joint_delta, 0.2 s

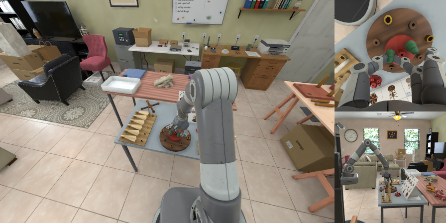R joints -12 32 -5 113 -3 38 -54, 563 75 108, 4 3 -100, 69 72 5, 11, tips 0 -18 175, 30 103 174, 0 16 176, -30 100 174. Torso joints 750. Base. Head 1 44. Camera 22 158 863, 71 1 -70, 2 -100 0

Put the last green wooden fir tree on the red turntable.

R500500500500499500500489t500518492i500504497m500472487r500500500 B500500500
